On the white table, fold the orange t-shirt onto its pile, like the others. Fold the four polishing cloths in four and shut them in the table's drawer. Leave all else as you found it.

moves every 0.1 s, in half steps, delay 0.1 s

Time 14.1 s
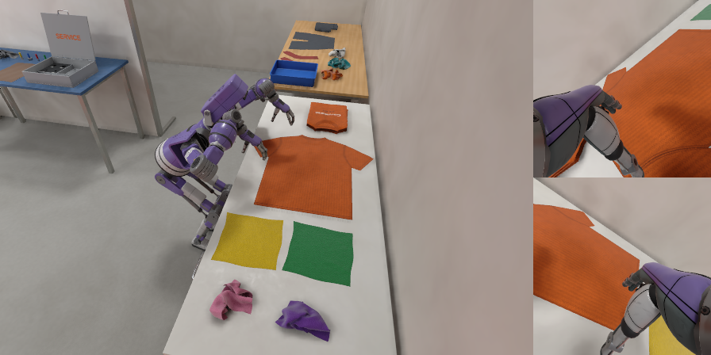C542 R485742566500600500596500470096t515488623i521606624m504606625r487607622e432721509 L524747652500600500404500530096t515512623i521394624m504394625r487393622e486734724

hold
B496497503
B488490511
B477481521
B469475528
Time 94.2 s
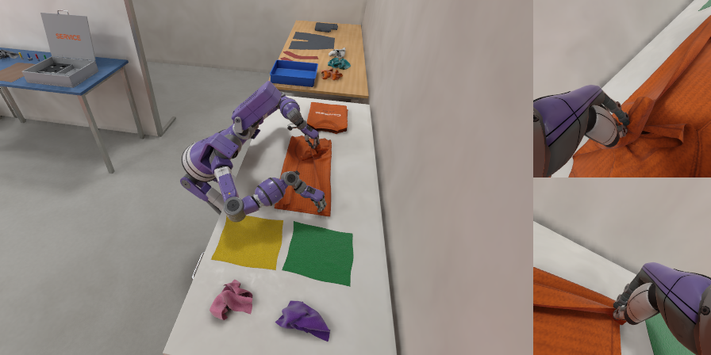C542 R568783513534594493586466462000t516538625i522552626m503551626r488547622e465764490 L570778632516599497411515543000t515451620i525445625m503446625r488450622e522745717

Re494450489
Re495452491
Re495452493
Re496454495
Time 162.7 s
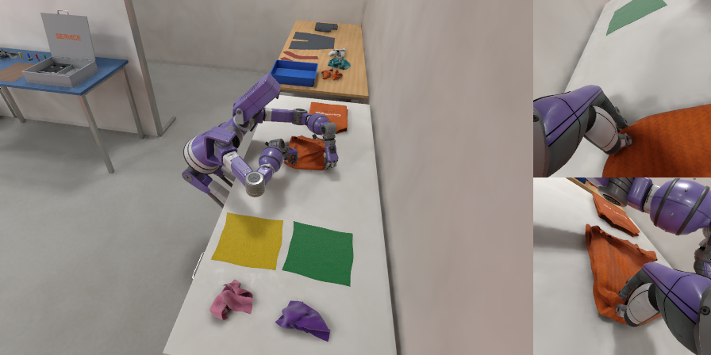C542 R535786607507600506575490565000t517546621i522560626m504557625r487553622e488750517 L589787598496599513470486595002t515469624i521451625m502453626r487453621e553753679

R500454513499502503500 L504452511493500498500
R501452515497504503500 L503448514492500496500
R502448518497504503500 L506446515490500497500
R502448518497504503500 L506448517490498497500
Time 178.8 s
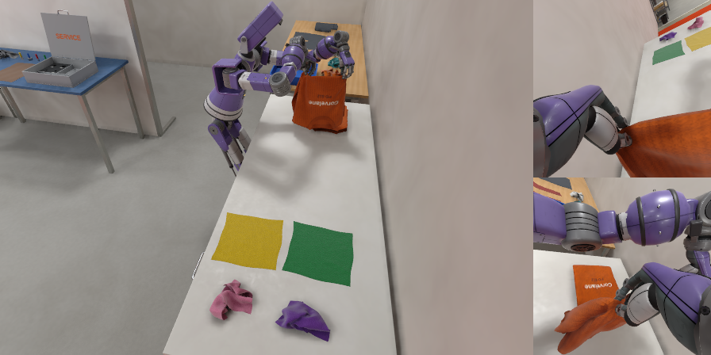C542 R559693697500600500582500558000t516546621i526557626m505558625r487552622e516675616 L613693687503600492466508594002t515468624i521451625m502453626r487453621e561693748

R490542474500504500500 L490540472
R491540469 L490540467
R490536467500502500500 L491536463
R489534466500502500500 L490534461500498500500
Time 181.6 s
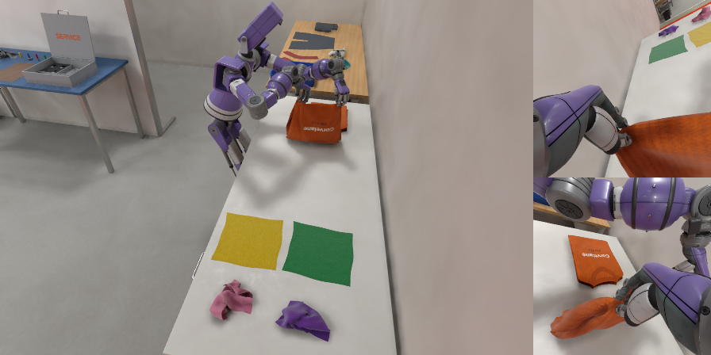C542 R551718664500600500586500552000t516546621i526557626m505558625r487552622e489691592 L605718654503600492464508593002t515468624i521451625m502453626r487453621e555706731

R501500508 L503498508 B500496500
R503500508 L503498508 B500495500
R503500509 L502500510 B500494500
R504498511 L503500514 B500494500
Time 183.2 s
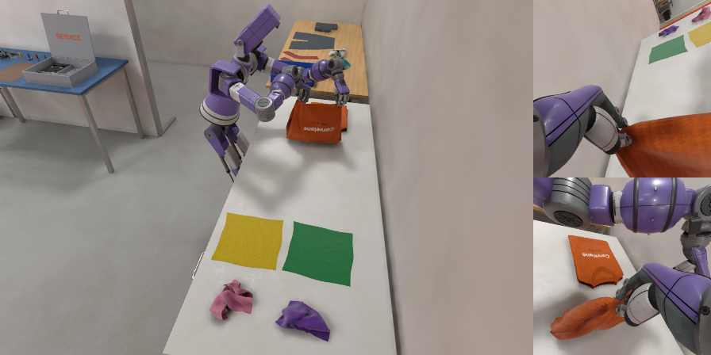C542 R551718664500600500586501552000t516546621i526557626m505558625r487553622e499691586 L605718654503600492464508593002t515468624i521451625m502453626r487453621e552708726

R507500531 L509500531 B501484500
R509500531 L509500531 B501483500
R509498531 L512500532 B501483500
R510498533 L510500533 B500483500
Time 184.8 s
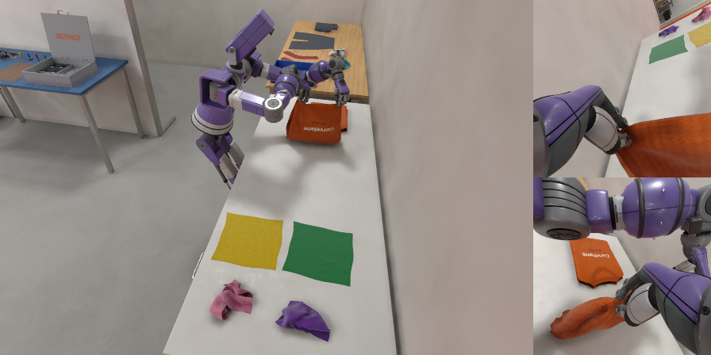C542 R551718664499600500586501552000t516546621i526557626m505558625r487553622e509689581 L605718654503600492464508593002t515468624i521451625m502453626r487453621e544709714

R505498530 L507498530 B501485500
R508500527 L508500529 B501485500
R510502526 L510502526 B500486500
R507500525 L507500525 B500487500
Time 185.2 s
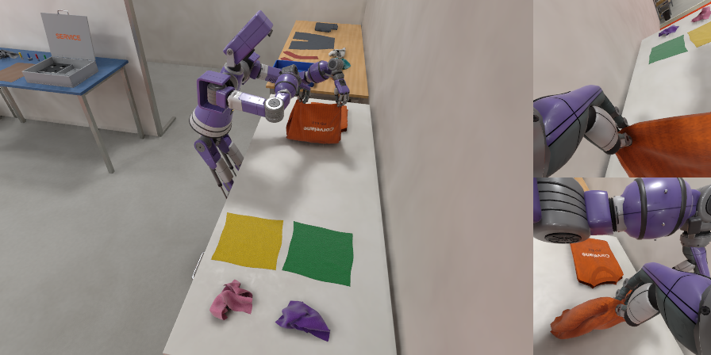C542 R551718664500600500586501552000t516546621i526557626m505558625r487553622e509688581 L605718653503600492464508593002t515468624i521451625m502453626r487453621e542709711

R505498524 L505498524 B501488500
R505498526 L507498525 B501488500
R508500521 L508500521 B500489500
R507500519 L506500517 B500490500
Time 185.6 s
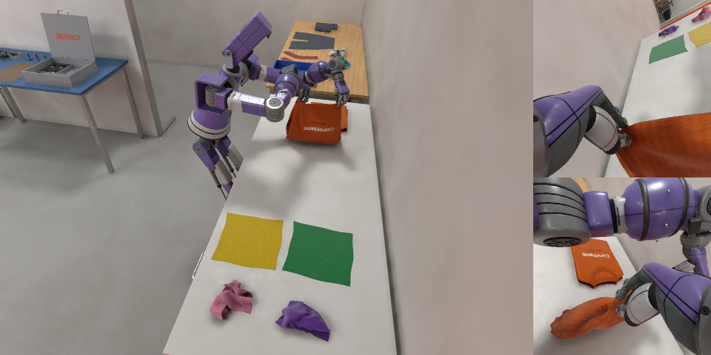C542 R551718664500600500586501552000t516546621i526557626m505558625r487553622e510687580 L605718653503600492464508593002t515468624i521451625m502453626r487453621e540708708

R504498518 L504498518 B500491500
R504500518 L506498517 B500491500
R505500513 L506500515 B500492500
R502500512 L505500513 B501493500
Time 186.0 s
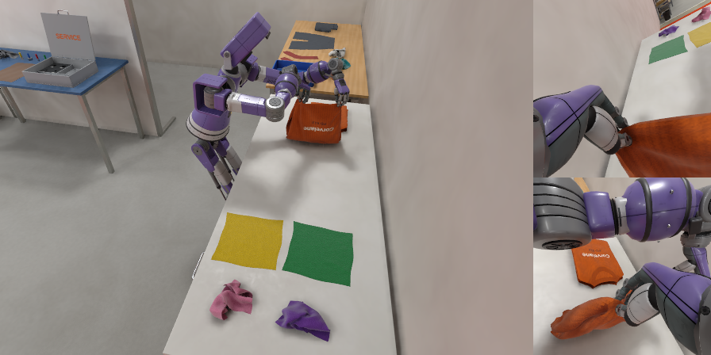C542 R551718664500600500586501552000t516546621i526557626m505558625r487553622e510687580 L605718653503600492464508593002t515468624i521451625m502453626r487453621e539707706

R502500510 L502500510 B501494500
R503500509 L503500509 B500495500
R503500508 L503500508 B500497500
B500498500
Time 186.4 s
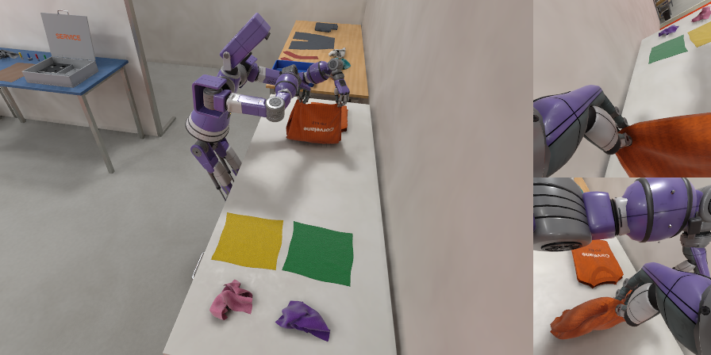C542 R551718663500600500586500552000t516546621i526557626m505558625r487553622e510687580 L605718653503600492464508593002t515468624i521451625m502453626r487453621e538707705

R500500504 L501500504
R501500502
hold
hold
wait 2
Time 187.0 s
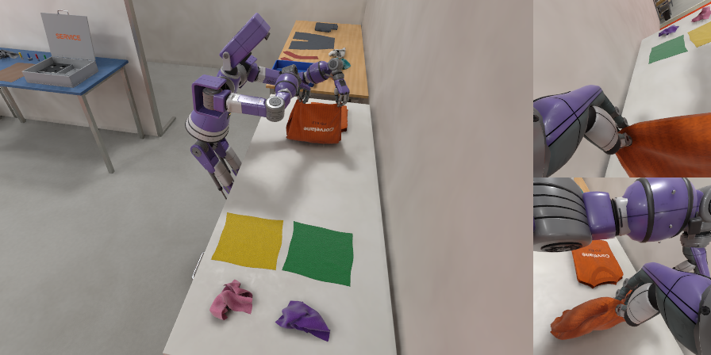C542 R551718664500600500586500552000t516546621i526557626m505558625r487553622e510687580 L605718653503600492464508593002t515468624i521451625m502453626r487453621e538707705

hold
R500500500
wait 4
R497502492 L497504492
R496508482 L496508482
R493514470 L493512470
R492516460 L492516460503500501500
R489520453 L491522452
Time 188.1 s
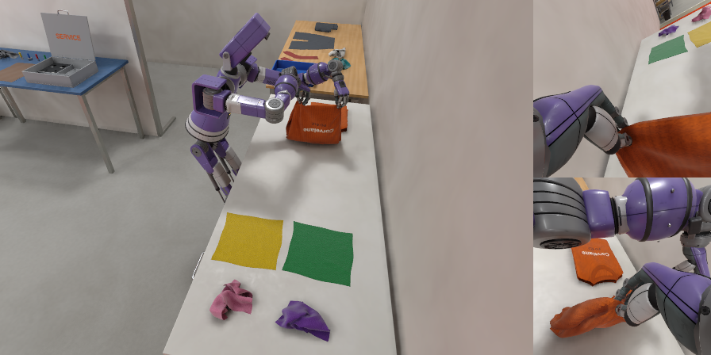C542 R550720659500600500586500552000t516546621i526557626m505558625r487553622e508689574 L604720649503600492464508593002t515468624i521451625m502453626r487453621e538709702

R487526447500498500500 L489526447503502501500
R489528447 L489528447
R489528447 L489528447502502499500
R488530449 L490530448503500501500
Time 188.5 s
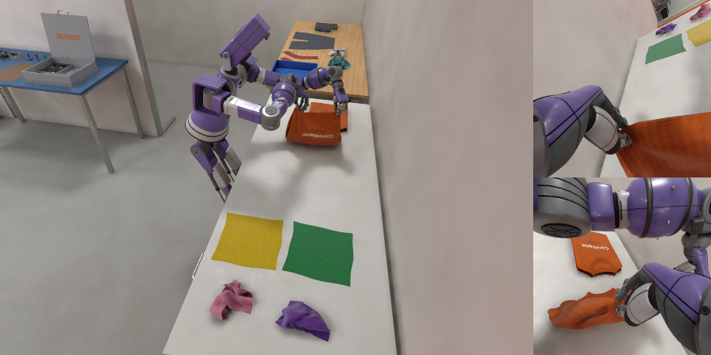C542 R547726648500600500585500552000t516546621i526557626m505558625r487553622e503693563 L602726638502600494465506593002t515468624i521451625m502453626r487453621e538712696

R488532451 L490530448503500501500
R488532451501498502500 L490532450
R490532450 L488534451502502499500
R488534451 L488532451503502501500
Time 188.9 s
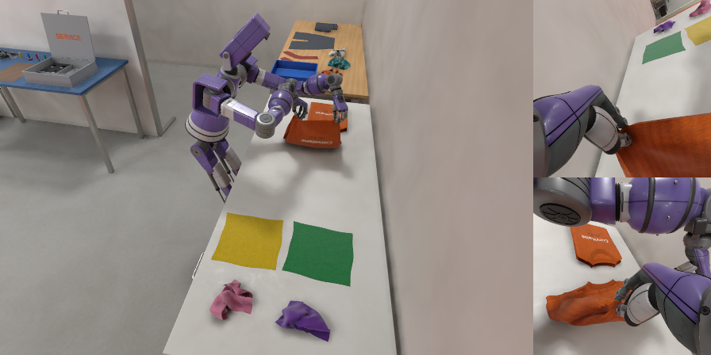C542 R545732637500600500585500553000t516546621i526557626m505558625r487553622e496697554 L599733627502600496465504594002t515468624i521451625m502453626r487453621e537714690

R489534453 L491532452
R489538453 L491536452502500499500
R490538455500498500500 L490538455502500499500
R490540455 L490540455503502501500
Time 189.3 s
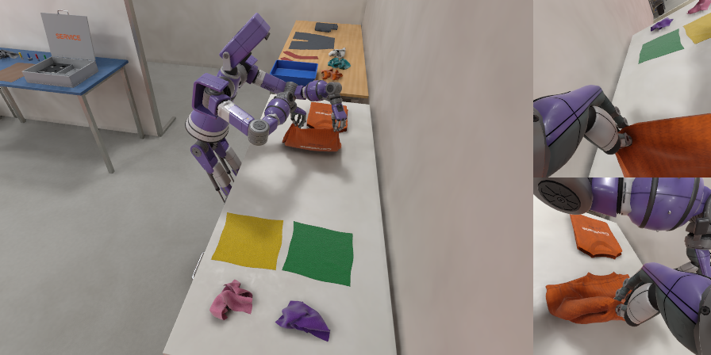C542 R543740627500600500585500553000t516546621i526557626m505558625r487553622e488701546 L597740617501600498466502594002t515468624i521451625m502453626r487453621e536716683

R490540457 L490540457
R492538460 L492536460
R492532467 L495532468502500499500
R495524474 L495526476
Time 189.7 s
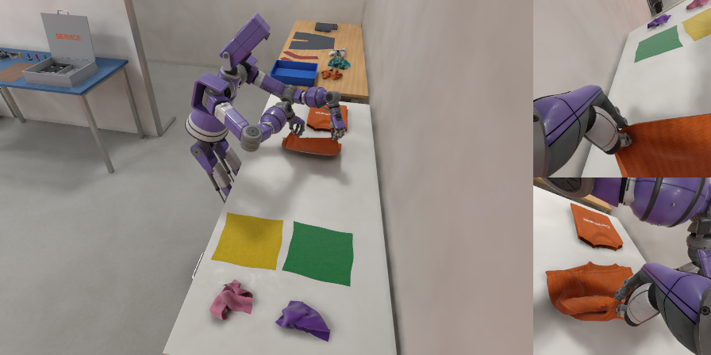C542 R541748618500600500584500554000t516546621i526557626m505558625r487552622e480704540 L595748608500600499467501594002t515468624i521451625m502453626r487453621e534717677

R496518482498498501500 L496518482
R499510492 L499510492500500500500
R499504498500500500500
hold
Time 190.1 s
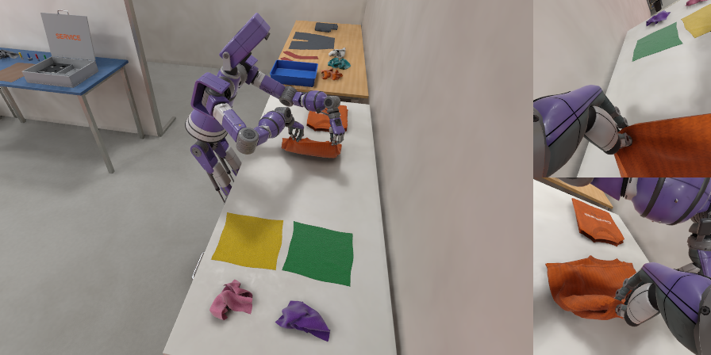C542 R540752615499600500584501555000t516546621i526557626m505558625r487552622e478705539 L594752605500600500467500594002t515468624i521451625m502453626r487453621e534717675

hold
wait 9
R499502498 L499502496
R500504494 L497504492501500502500
R497510486501498497500 L497510486503502501500
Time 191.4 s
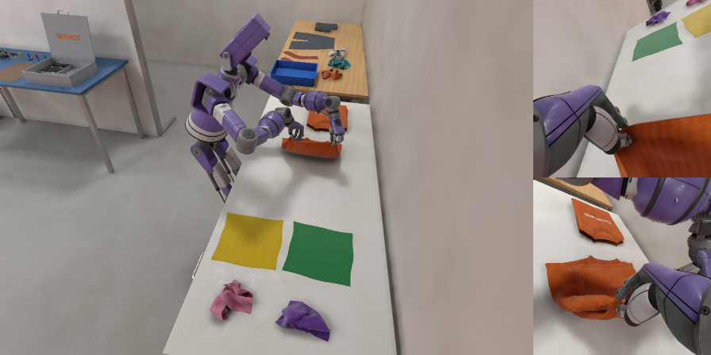C542 R540752615500600500584500555000t516546621i526557626m505558625r487552622e478705539 L594752604500600500467500594002t515468624i521451625m502453626r487453621e533717674

R495512481 L497512480503502501500
R494514477501500497500 L494514479503502501500
R494514479501500497500 L494514477
R496516478501498497500 L496516478503500501500
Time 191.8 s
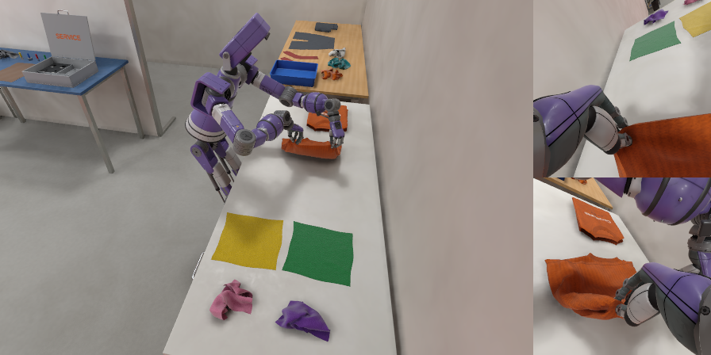C542 R539755611502600501583498555000t516546621i526557626m505558625r487552622e473706536 L593755600499600502468498595002t515468624i521451625m502453626r487453621e533716670

R497514480501498497500 L496514478503500501500
R496512482 L496510484
R498508490 L498506490
L499502496
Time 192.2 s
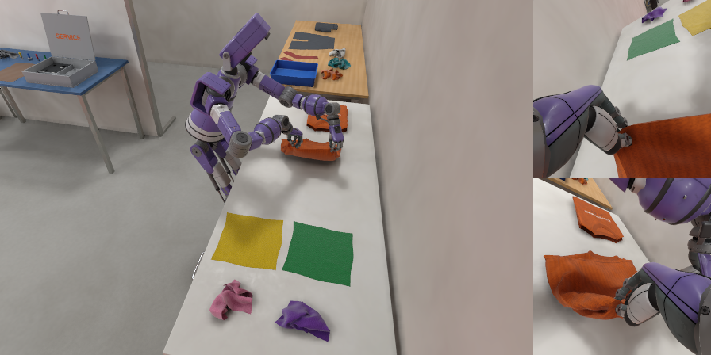C542 R538757607503600502583497556000t516546621i526557626m505558625r487552621e470707534 L592758597499600503469497595002t515468624i521451625m502453626r487453621e532714666

hold
hold
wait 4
L500502500
R498512501e496518500 L500514500503502501500e500510496
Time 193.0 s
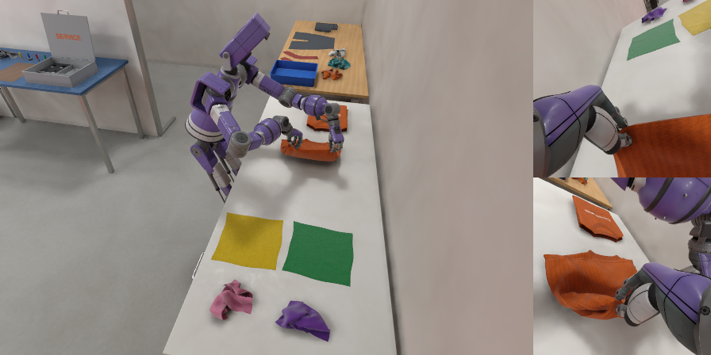C542 R539758607503600501583497556000t516546621i526557626m505558625r487552621e470707534 L592758596499600503469497595002t515468624i521451625m502453626r487453621e532715666

R498530501503500501500e497544499 L498534501e502534495
R496546500e499564498 L498550501501500502500e504560499
R497550499e499568498 L499552498e504568500
R498550501e502566499 L500548500e504566500
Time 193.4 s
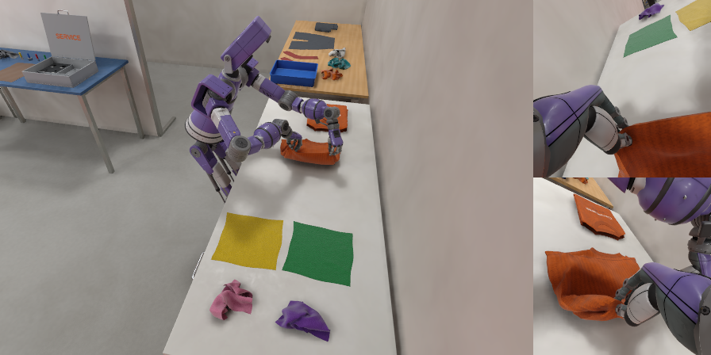C542 R538765607502600503583497556000t516546621i526557626m505558625r487552621e469719534 L592766596498600504469496595002t515468624i521451625m502453626r487453621e533725666

R500538500e506556498 L500536500500500500500e504558500
R502536499e506554498 L502536499e507556502
R502538499e506556498 L502538499e507556502
R502538499e504554499 L503536501e504554500
